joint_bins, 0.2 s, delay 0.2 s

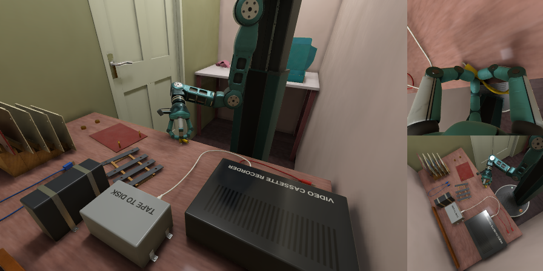R joints 49 -2 105 73 -107 98, 372 -77 5, 30 40 -86, -51 -70 -50, 8, tips 0 -11 133, 13 7 136, -11 6 137. Torso joints 651. Base. Camera 792 462 438, -62 -59 -52, -70 72 1

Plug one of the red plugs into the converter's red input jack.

120 129 128 127 135 132 0 128 128 128 128 128 128 128 128 128 128 128 128 128
